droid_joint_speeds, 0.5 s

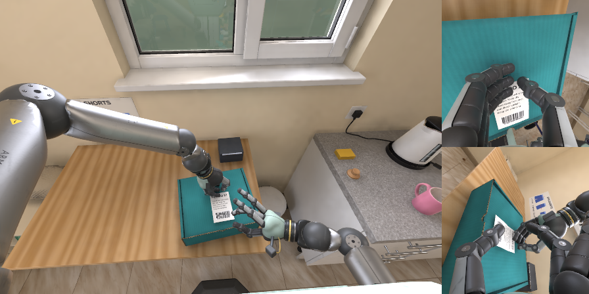R joints -27 25 4 120 -61 8 32, 343 -71 170, 34 92 -21, 38 8 92, 34, tips 0 -27 145, 23 102 130, 0 25 147, -23 102 129. L joints 94 16 -124 101 -38 -3 -100, 487 -23 118, 7 -32 -94, -3 -95 32, 4, tips 0 12 145, 23 -10 147, 0 -10 147, -23 -10 146. Torso joints 885. Base. Camera 131 -6 769, 66 -4 -75, -6 -100 0

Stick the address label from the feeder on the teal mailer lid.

[-0.15, 0.09, 0.24, 0.12, -0.07, 0.16, 0.09, 0.68, 0.000, -0.008, 0.000, 0.000, 0.000, 0.000, 0.000, 0.008, 0.000, 0.000, 0.000, 0.000, 0.00, 0.00, 0.00, 0.00, 0.00, 0.00, 0.00, 0.97, 0.000, 0.000, 0.000, 0.000, 0.000, 0.000, 0.000, 0.000, 0.000, 0.000, 0.000, 0.000, 0.002, 0.000, 0.000, 0.000]
